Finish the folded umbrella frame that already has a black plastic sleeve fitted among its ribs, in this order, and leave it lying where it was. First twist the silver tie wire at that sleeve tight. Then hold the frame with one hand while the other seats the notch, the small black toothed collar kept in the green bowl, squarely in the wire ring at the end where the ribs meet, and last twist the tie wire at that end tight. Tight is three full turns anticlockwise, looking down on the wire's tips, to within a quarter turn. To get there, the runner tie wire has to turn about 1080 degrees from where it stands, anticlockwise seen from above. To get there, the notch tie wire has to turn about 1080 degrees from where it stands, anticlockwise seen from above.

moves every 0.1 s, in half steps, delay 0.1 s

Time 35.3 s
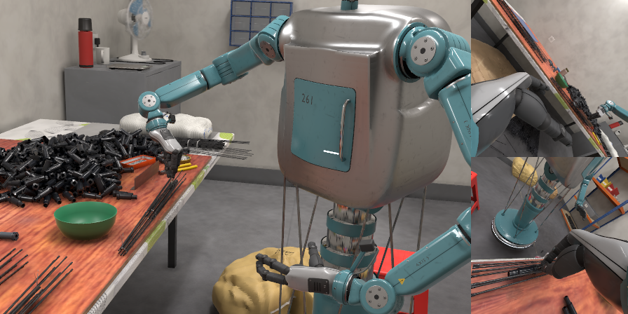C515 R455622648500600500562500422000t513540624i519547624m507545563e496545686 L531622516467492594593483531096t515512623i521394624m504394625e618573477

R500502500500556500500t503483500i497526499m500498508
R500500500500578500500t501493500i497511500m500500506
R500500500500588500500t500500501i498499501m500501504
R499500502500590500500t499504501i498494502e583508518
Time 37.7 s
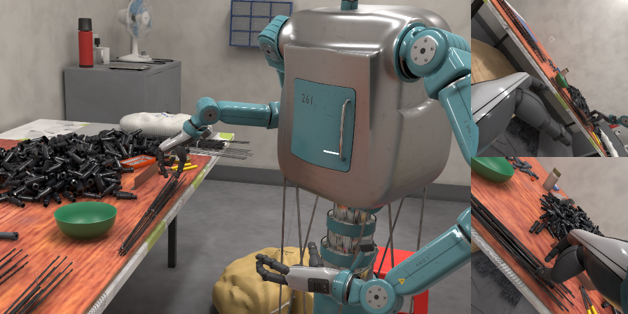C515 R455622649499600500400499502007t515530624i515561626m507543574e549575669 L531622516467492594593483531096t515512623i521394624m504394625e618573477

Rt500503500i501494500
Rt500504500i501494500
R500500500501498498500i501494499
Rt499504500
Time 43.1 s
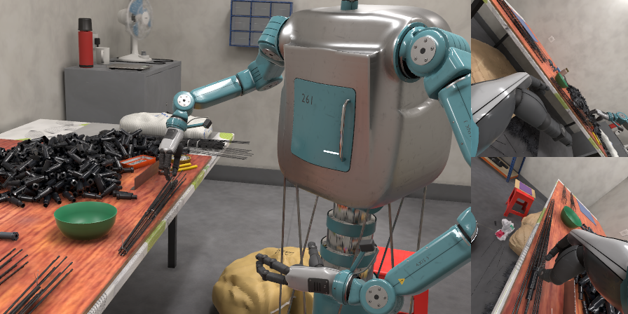C515 R455623649501600501455501411012t515528624i515566625m506544574e525549692 L531622516467492594593483531096t515512623i521394624m504394625e618573477

R500500500499588502500e580560460
R500500500498588499500
R500500500500588500500e567596413
R500500500500588500500
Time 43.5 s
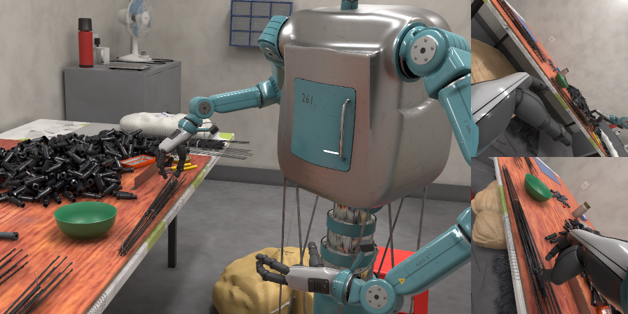C515 R455623649500600500410500456012t515528624i515566625m506544574e542561684 L531622516467492594593483531096t515512623i521394624m504394625e618573477

R500500500500578500500
R500502500501566498500e510558423
R502502501503548499500e499530461
R500500500502532501500e493510489
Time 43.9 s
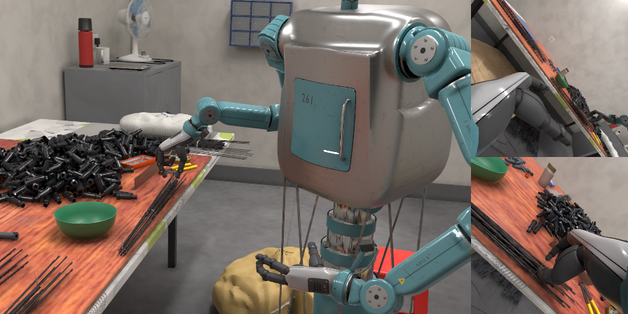C515 R455623649500600499401500512012t515528624i515566625m506544574e549578665 L531622516467492594593483531096t515512623i521394624m504394625e618573477

R500502500500516500500
hold
hold
hold
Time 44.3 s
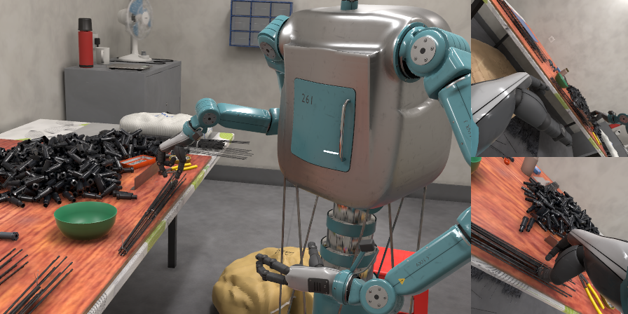C515 R455623649499600499404500527012t515528624i515566625m506544574e549580663 L531622516467492594593483531096t515512623i521394624m504394625e618573477

R500500500501514498500t500504500i500496500
R500500500501528498500e490514481
R499500497500532500500t500504500i500495500e486510491
R499498502502530501500t500503500i501495500e484506497
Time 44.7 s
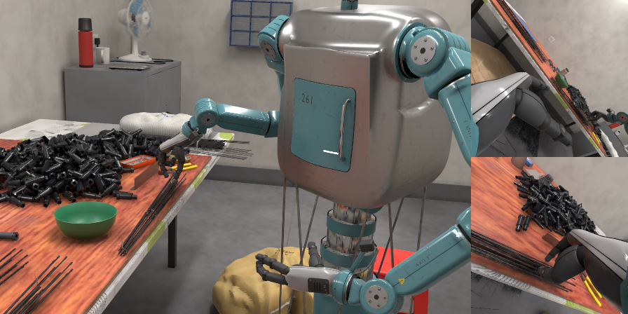C515 R455623649500600500408500539008t515531624i515562625m506544574e548581660 L531622516467492594593483531096t515512623i521394624m504394625e618573477

R500500500500520500500t500503500i501495500
R500500500t500503500i501495500
Rt500503500i500495500
Rt500503500i500495500
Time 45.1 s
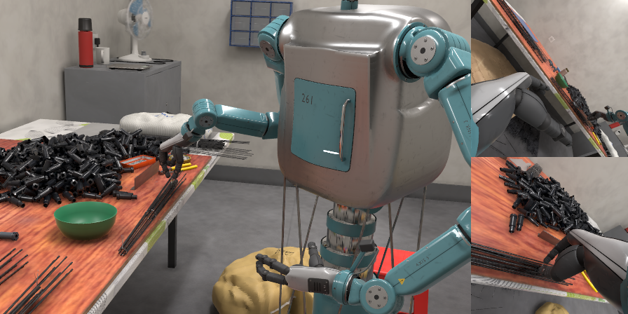C515 R455623649500600499413500550000t516535624i516556626m506544574e546582659 L531622516467492594593483531096t515512623i521394624m504394625e618573477

Rt499503500i500495500
R500500500500498500500t499504500
Rt500504500
Rt500504500
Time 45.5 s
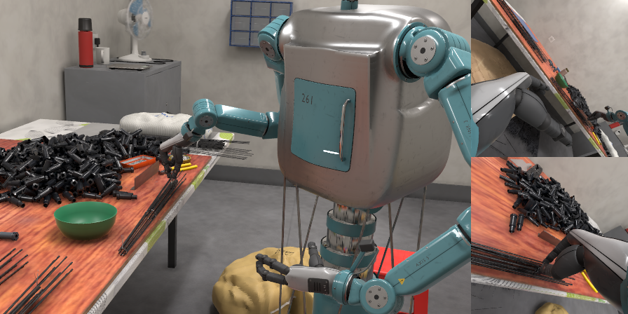C515 R455623649500600499413500549000t515538624i516552626m506544574e546582660 L531622516467492594593483531096t515512623i521394624m504394625e618573477

Rt500504500
Rt500501500i500497499
R500500500500498500500t500503499i501493498m500500499
R500500500500494500500t501507497i502490496m500500497
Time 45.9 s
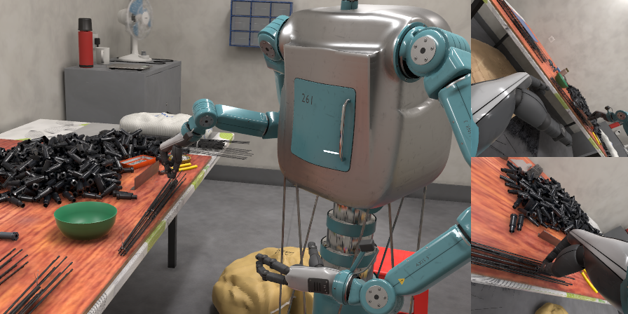C515 R455623649500600499413500549000t515540625i517551625m506544574e546582660 L531622516467492594593483531096t515512623i521394624m504394625e618573477

R500500500500492500500t501510496i502489496
R498500499500488500500i502491497m500500497
R498500499500480500500i501492497m500500497
R500502500500470500500t500509497i501490496m500500497
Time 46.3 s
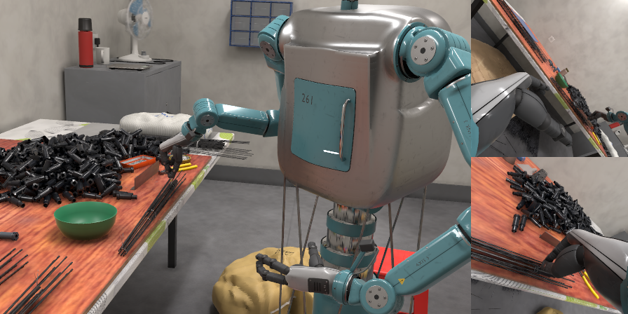C515 R454622649500600500409500542000t516542624i518548625m506544571e546581662 L531622516467492594593483531096t515512623i521394624m504394625e618573477

R500502500500456500500t501509498i501492497m500500497e503456558
R500500500500446500500i502492497m500500497
R499500502500440500500t501511496i501491496m500500497
R500502500500438500500t501511496i501491496m500500497
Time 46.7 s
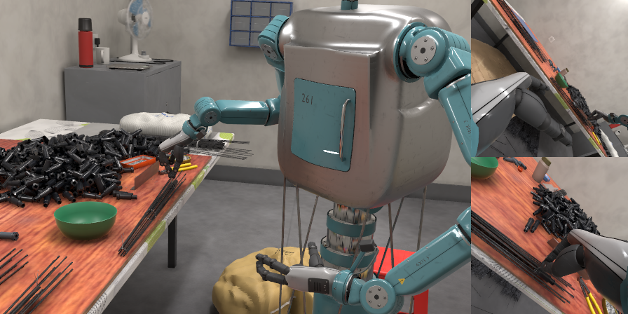C515 R454622649500600500400500509000t515540625i518547624m506544567e546572673 L531622516467492594593483531096t515512623i521394624m504394625e618573477

R500502500500438500500t502512496i502490496m500500497
R499502502498440499500
R499502502498440499500m500501498e443412559
R500502500500440500500e446430540
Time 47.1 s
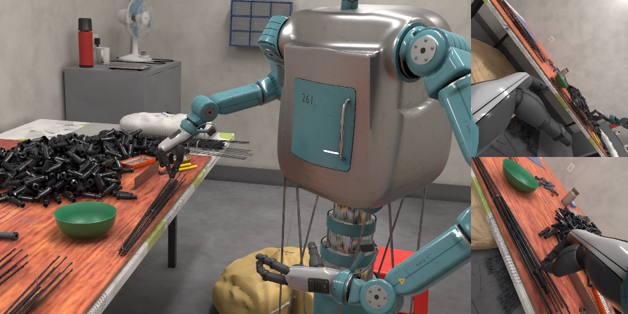C515 R454622649500600500407500464000t515542624i520546624m506544564e540555688 L531622516467492594593483531096t515512623i521394624m504394625e618573477

R500502500500438500500e454456522
R500502500500438500500e464486506
R500502500500438500500e476512496
R500502500500438500500
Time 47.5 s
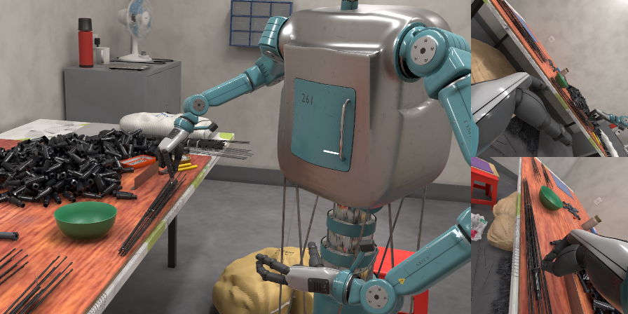C515 R454622649500600500431500427000t515543624i520546624m506545563e530545694 L531622516467492594593483531096t515512623i521394624m504394625e618573477

R500502500500438500500
R502502501500438500500
R502502501500438500500
R501502498501438498500
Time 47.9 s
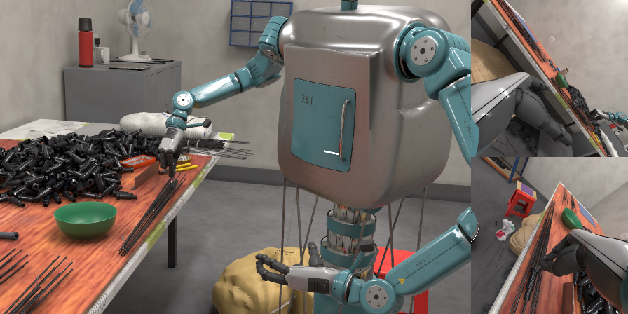C515 R454622649499600500470500405000t514543624i520545624m506545563e522547693 L531622516467492594593483531096t515512623i521394624m504394625e618573477

R501502498501438498500
R500502500501438498500
R502502501500438500500
R502502501500438500500
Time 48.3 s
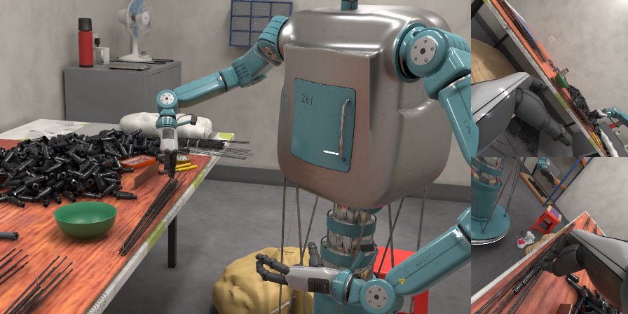C515 R454622648500600500516500401000t515543624i520545624m506545563e511547691 L531622516467492594593483531096t515512623i521394624m504394625e618573477

R502502501500440500500
R500502500501440498500e441484481
R499502502501446498500t502509497i499493497
R499502502500456500500t502510497i499492497
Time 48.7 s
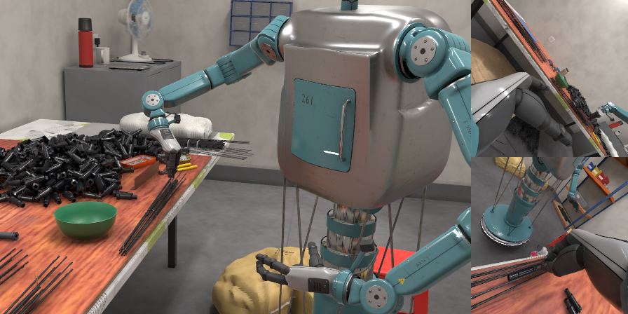C515 R455622648500600500557500418000t515543624i520545624m506545563e499545687 L531622516467492594593483531096t515512623i521394624m504394625e618573477

R502502501500468500500t501509497i499493497
R500502500502478501500t503510497
R498502499502488501500
hold
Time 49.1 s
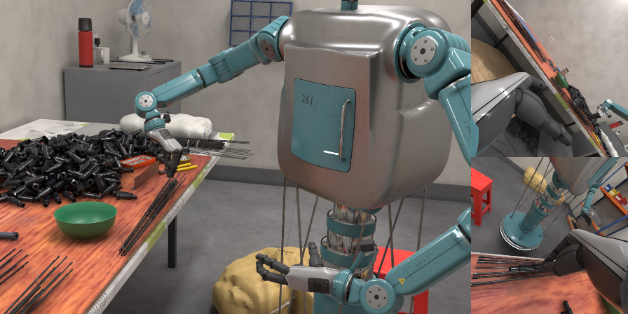C515 R455622649500600500573500432000t513543624i517546624m506545563e493544685 L531622516467492594593483531096t515512623i521394624m504394625e618573477

Rt503510497
hold
Rt502507498i501494498
Rt501502499i501498499
R501502498500502500500t500499500i500501500
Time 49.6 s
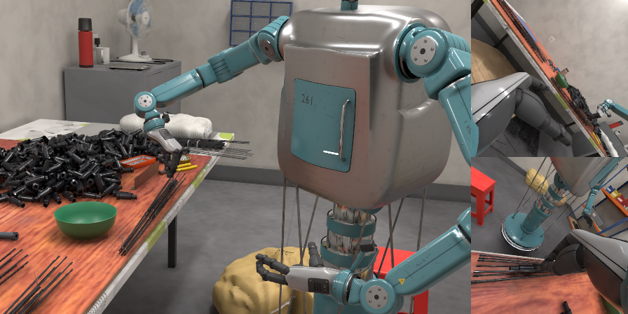C515 R455622649500600500574500433000t513543624i517546624m506545563e492544684 L531622516467492594593483531096t515512623i521394624m504394625e618573477

R501504498500504500500
R502504501500506500500t501499500i499503501
R500502500500506500500t501499500i499505502
R500502500500510500500t501495499i498511502m500499502
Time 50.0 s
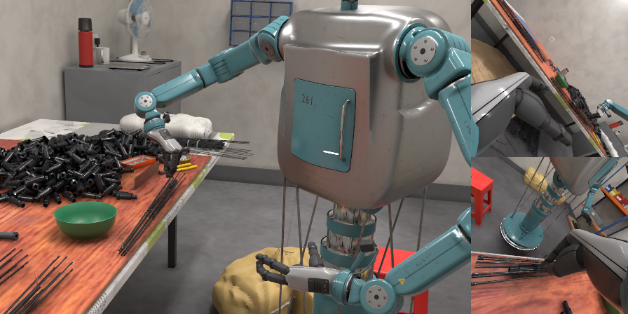C515 R455622648500600500572500431000t512540625i518545624m506545563e493544685 L531622516467492594593483531096t515512623i521394624m504394625e618573477

R500502500500520500500t502487499i497523502m500499505
R500502500500532500500t504481499i498529500m500498507
R498500499499554502500i499521498m500500505e542504519
R500500500500574500500t501495500i500505500
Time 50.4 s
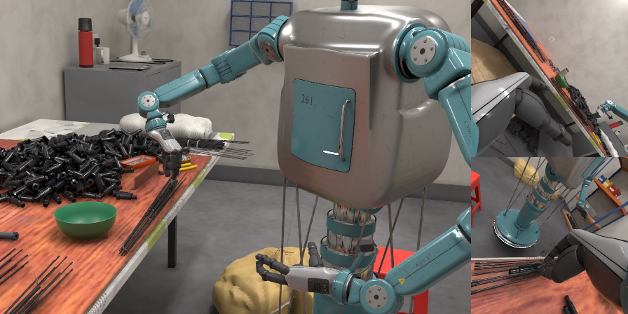C515 R455623649500600500562500422010t514529624i515564625m506544567e496544686 L531622516467492594593483531096t515512623i521394624m504394625e618573477

R500500500498584499500t500503501i500496501m500500505
R500500500498586499500t500505501i500494502
R499500502500584500500i500496500m500500502e581508518
R499500502502584501500t500502500m500500501
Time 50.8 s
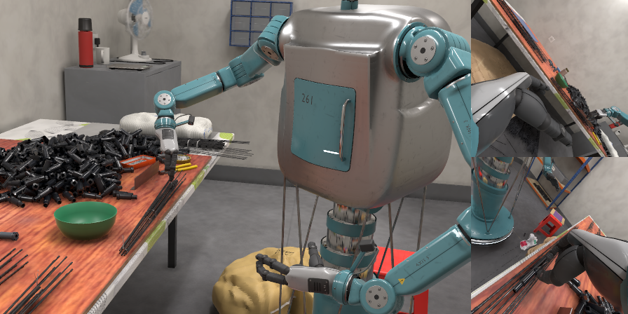C515 R455623648501600500508500400016t515525624i515569626m506543573e511547691 L531622516467492594593483531096t515512623i521394624m504394625e618573477

R499500502499584502500
R500500500499586502500t500501500m500500501e577516499
R500500500500586500500e583542482
R500500500498586499500e581558467
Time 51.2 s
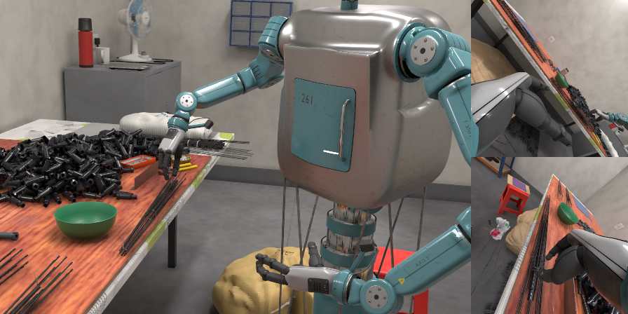C515 R454623649500600501442501419014t515527624i515567625m506543574e531551691 L531622516467492594593483531096t515512623i521394624m504394625e618573477

R500500500498584499500
R500500500500582500500e570582433
R500500500502576501500
R500500500502566501500
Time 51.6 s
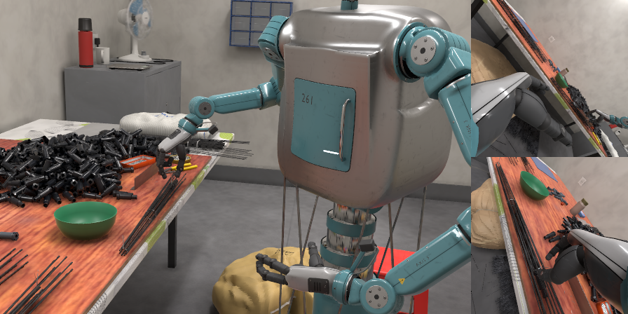C515 R454623649500600499408500460013t515527625i515567625m506543574e543563683 L531622516467492594593483531096t515512623i521394624m504394625e618573477

R500502500500548500500
R499502502500530500500
R499500502502514501500
hold
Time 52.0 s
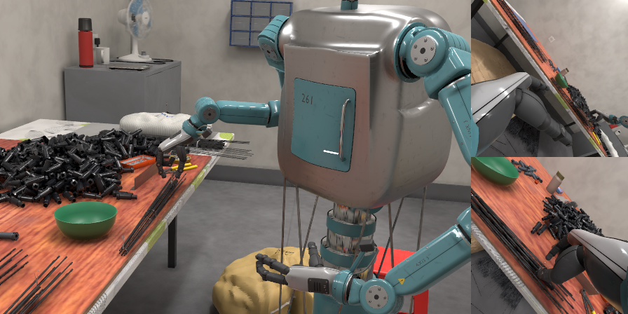C515 R454623649500600499400500496013t515527625i515567625m506543574e549575670 L531622516467492594593483531096t515512623i521394624m504394625e618573477

hold
hold
R502502501500502500500t500505500i500497500
R501502503500504500500
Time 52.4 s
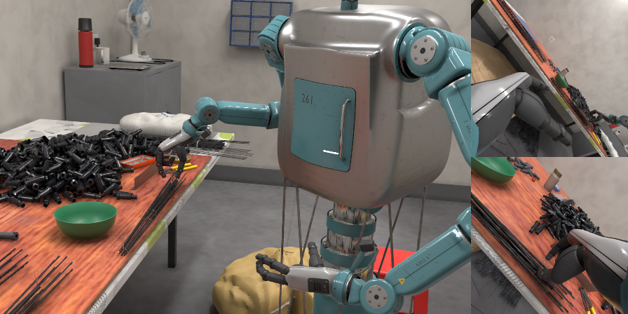C515 R454622649500600500400500498013t515527625i515567625m506543574e549575669 L531622516467492594593483531096t515512623i521394624m504394625e618573477

R499500502500506500500t500505500i500497500
Rt500505500i500496500
Rt500505500
Rt500505500i500496500
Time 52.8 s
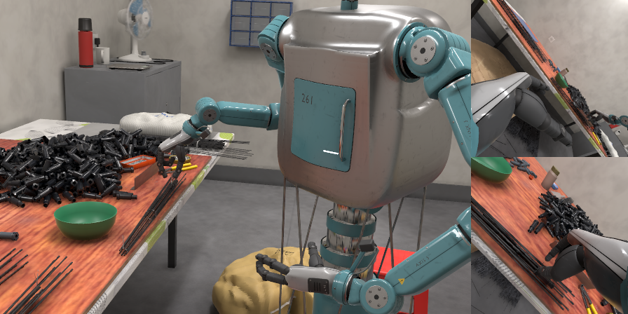C515 R454623649499600500400499502005t515534625i516563625m506543574e549576668 L531622516467492594593483531096t515512623i521394624m504394625e618573477

Rt500505500i500496500
Rt500505500i500496500
Rt500505500i501496500
Rt500505500i501496500
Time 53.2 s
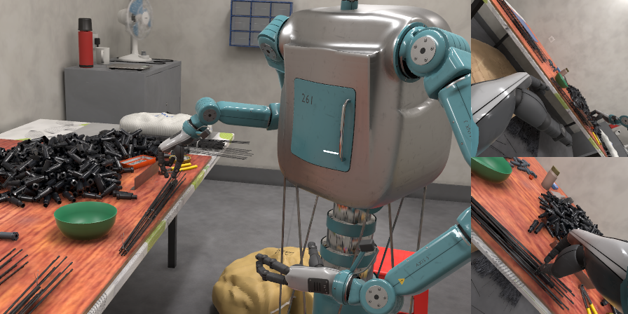C515 R454623649499600500400499502000t515539625i516559626m506543574e549576668 L531622516467492594593483531096t515512623i521394624m504394625e618573477

Ri501496500
Ri500496500
Ri500495500
R500500500500498500500t500503499i500497499
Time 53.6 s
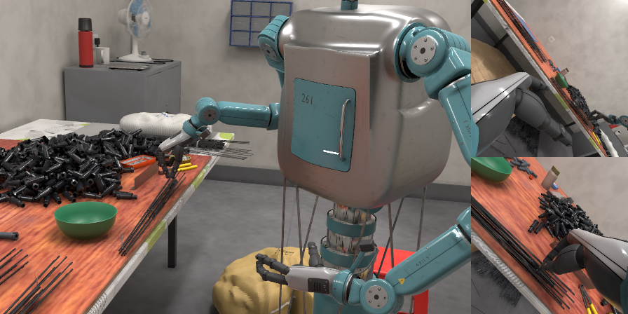C515 R454623649500600500400500501000t516543625i516555626m506543574e549576668 L531622516467492594593483531096t515512623i521394624m504394625e618573477

Rt500508497i501494497m500500498
R500500500500496500500t501511495i502490495m500500497
R500500500500492500500m500500497
R500500500500488500500t500510497m500500497
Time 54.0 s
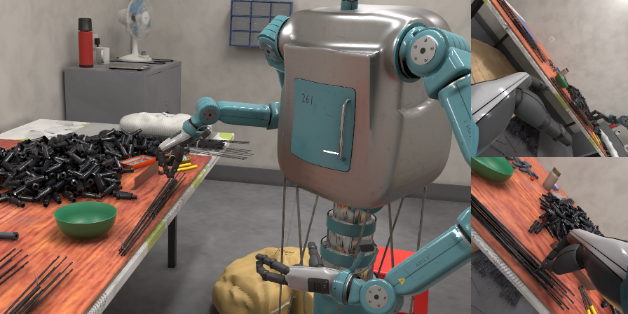C515 R454622649499600500400499499000t516545624i517552625m506543572e549575668 L531622516467492594593483531096t515512623i521394624m504394625e618573477

R500502500500480500500i502491497m500500497
R500502500500470500500m500500497
R500502500500456500500m500500497
R501502498498442499500m500500497
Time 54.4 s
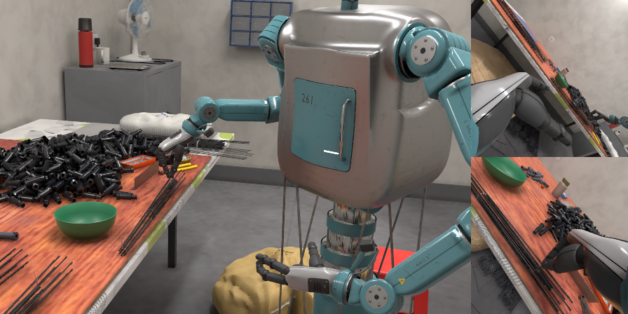C515 R454622649499600500402499481000t516546624i517552625m506543568e548571674 L531622516467492594593483531096t515512623i521394624m504394625e618573477

R499502497498436499500m500500497
R499502497500436500500m500500497e442428558
R501502498500436500500
R501502498500436500500
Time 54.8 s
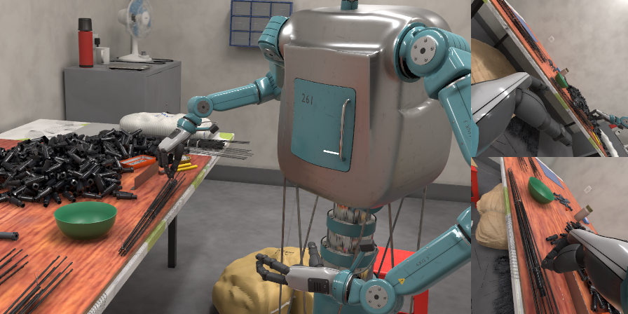C515 R454622649500600500420500439000t516546624i518552625m506544565e538556688 L531622516467492594593483531096t515512623i521394624m504394625e618573477

R498502499500436500500m500501498e447476513
R498502499500436500500
R501502498500436500500m500501499
R501502498500436500500
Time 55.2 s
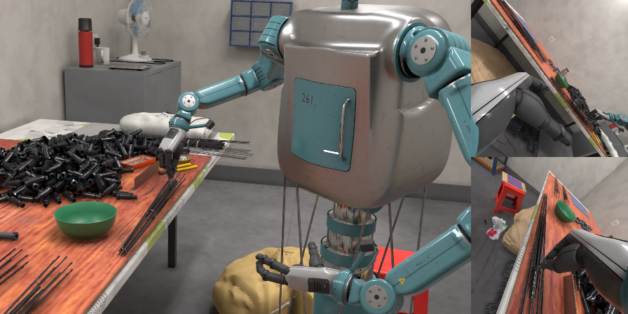C515 R454622649499600500456500410000t516546624i518552625m506544563e527549692 L531622516467492594593483531096t515512623i521394624m504394625e618573477

R500502500501436498500
R500502500501436498500
R500502500500436500500
R501502498500436500500
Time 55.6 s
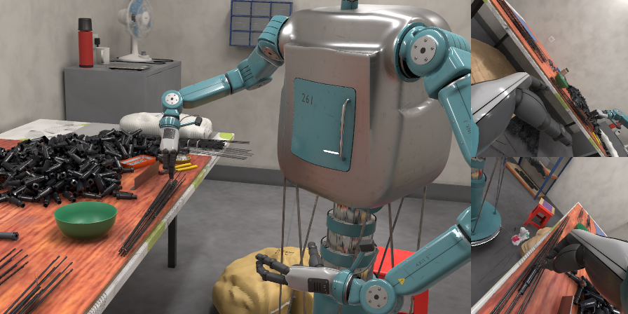C515 R454622649499600500502500400000t516546624i518552625m506545563e515549691 L531622516467492594593483531096t515512623i521394624m504394625e618573477

R501502498501436498500
R500502500501436498500e436484484
R502502501500436500500
R502502501502438501500
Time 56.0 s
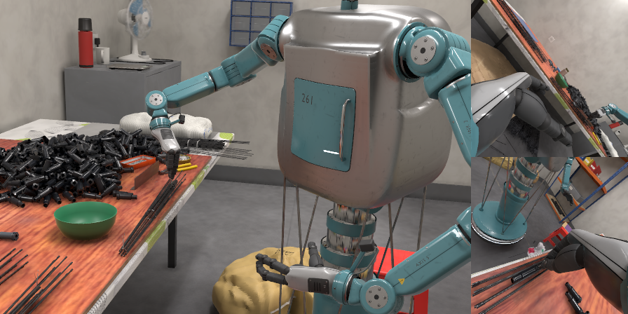C515 R454622649500600499547500412000t516546624i518553625m506545563e503547688 L531622516467492594593483531096t515512623i521394624m504394625e618573477

R502502501502444501500
R501502503501454498500
R501502503501466498500
R499502502500476500500i501490496
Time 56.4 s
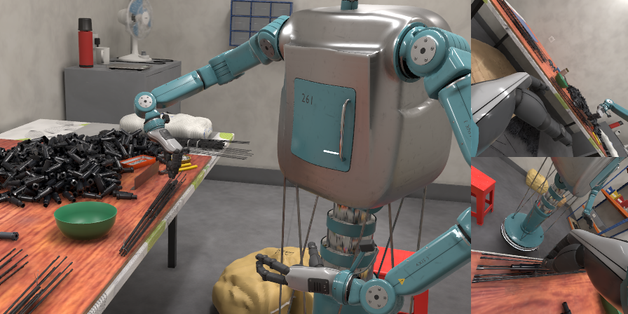C515 R455622649500600499576500435000t516546624i518553625m506545563e493545684 L531622516467492594593483531096t515512623i521394624m504394625e618573477

hold
R500502500502496501500
R502502501
hold
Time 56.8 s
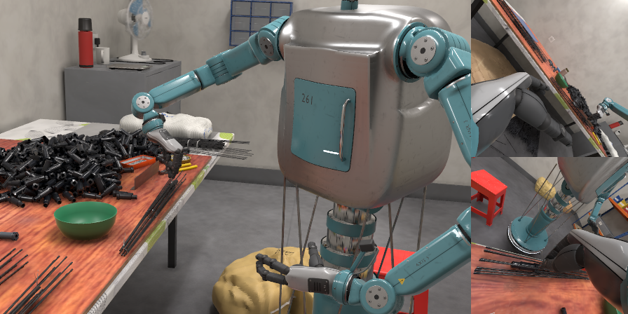C515 R455622649500600500582500442000t516546624i517553625m506545563e491545683 L531622516467492594593483531096t515512623i521394624m504394625e618573477

Rt500507497i501493497
Rt500502499i500497499
Rt500499500i500501500
Rt500498500i500501500
Rt500498500i500502500
R500500500t500498500i500502500
Rt500492500i500506500m500500502
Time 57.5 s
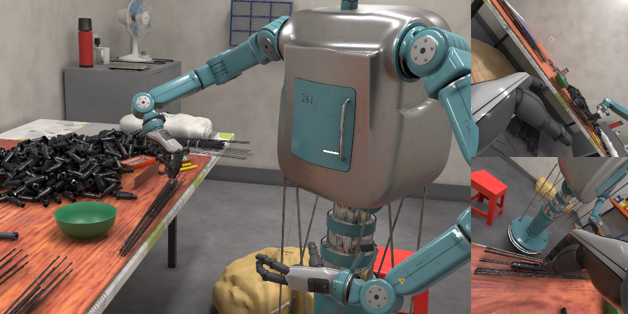C515 R455623649500600500581500442000t516544624i517555625m506545563e491545683 L531622516467492594593483531096t515512623i521394624m504394625e618573477

Rt500485500i499513500
Ri499510500m500499507
Rt499491500i498505500m500499504
Rm500498505
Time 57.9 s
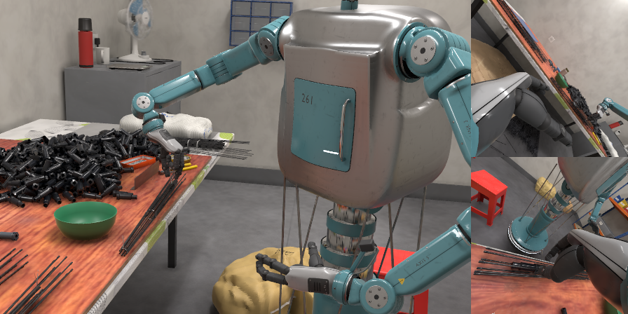C515 R455622649500600500581500442010t516530624i516566625m506544567e491545683 L531622516467492594593483531096t515512623i521394624m504394625e618573477

Rm500499504
Rt500499500m500499504
hold
Rm500501502
R500498500
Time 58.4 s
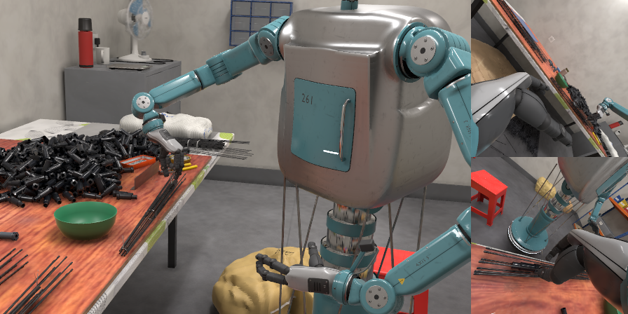C515 R455622649500600500581500442011t515528624i515566625m506542572e491545683 L531622516467492594593483531096t515512623i521394624m504394625e618573477

R500496500
R500492500m500501501e497488503
R500488500
R500484500
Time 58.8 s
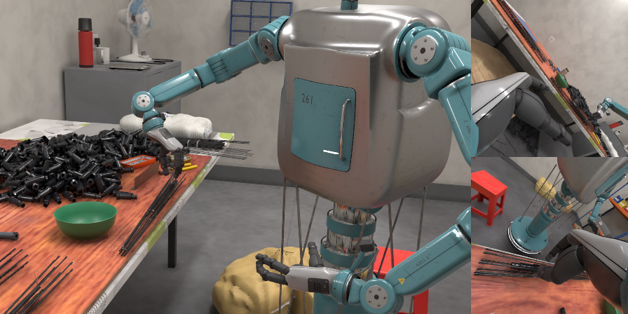C515 R455621649500600500582500442012t515528624i515566625m507543574e491544683 L531622516467492594593483531096t515512623i521394624m504394625e618573477

R500484500
R500486500
R500490500
R500494500
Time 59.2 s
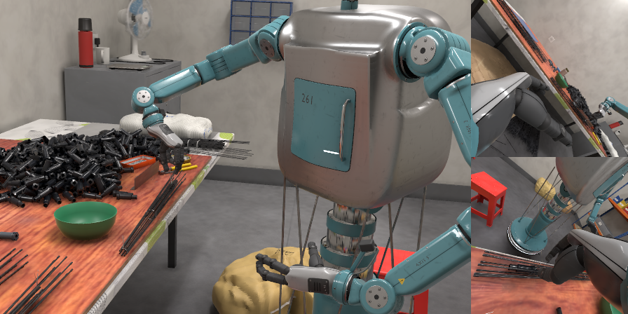C515 R455618649500600500581500442012t515528624i515566625m507544574e491541684 L531622516467492594593483531096t515512623i521394624m504394625e618573477

hold
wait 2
Rt500498501i500502501
Rt500490502i500512502
Rt500477502i500526501
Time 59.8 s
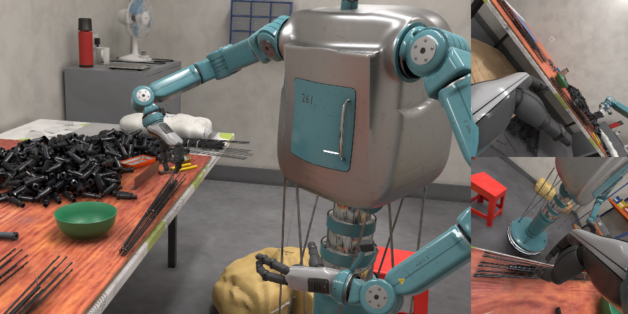C515 R455618649500600500581500442014t515527625i515567626m507544574e491541685 L531622516467492594593483531096t515512623i521394624m504394625e618573477

Rt500467499i500533498
Rt500469497i500527497
Ri500516497
hold
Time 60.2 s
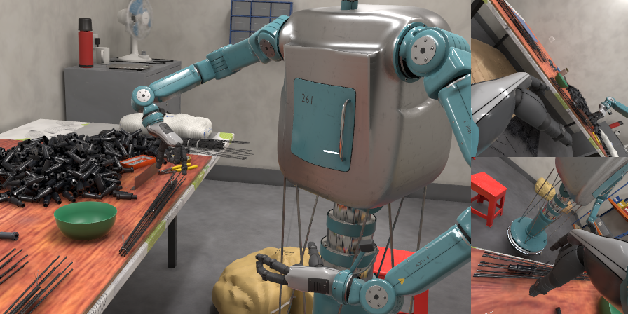C515 R455618649500600500581500442065t515493624i515602625m507544574e491541685 L531622516467492594593483531096t515512623i521394624m504394625e618573477

hold
hold
R495488490499504502500t500509501i500495501
R489472477499510504500t500515501i500490501
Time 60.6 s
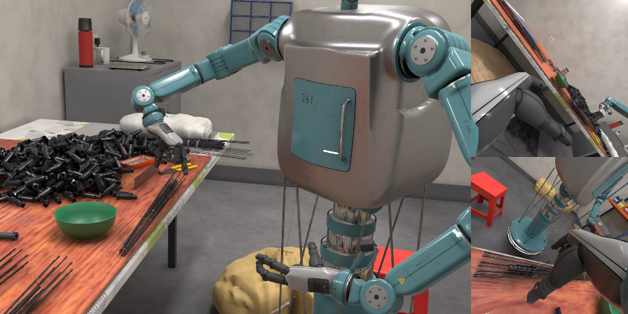C515 R455617649500600500581500442071t515488623i515604624m507544574e491541685 L531622516467492594593483531096t515512623i521394624m504394625e618573477

R480454461496514505500t500515499i500488501
R470444445495516507500t500512494i500492499
R462448427497516509500t500511487i500491491e472478490
R456462419497516509500t501511484i501490485
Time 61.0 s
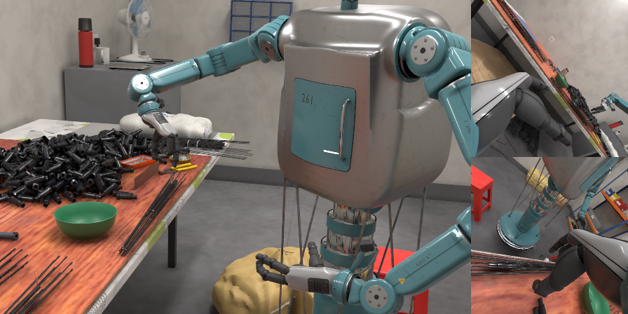C515 R449607639495600498575503434045t515507621i515590625m507544574e490539685 L531622516467492594593483531096t515512623i521394624m504394625e618573477

R461480429494522511500t501510488i501489484
R469492443493530513500t501512494i501490490
R473500444493534514500t501509498i501490496
R467502437492534516500t500501499i500499498
